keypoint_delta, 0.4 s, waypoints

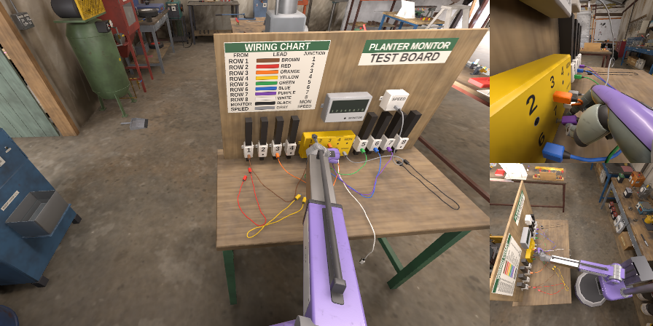R 445 770 905, 8 78 62, 100 -9 -2, 0, tips 10 40 121, 19 63 123, 7 32 69, -8 29 63, -17 31 56. Base. Camera 1692, 0 67 74, 100 0 0

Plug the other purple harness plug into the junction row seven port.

R500502501498499500498499500t509534481i504463483m500501500r499500499l500500500 B500501500
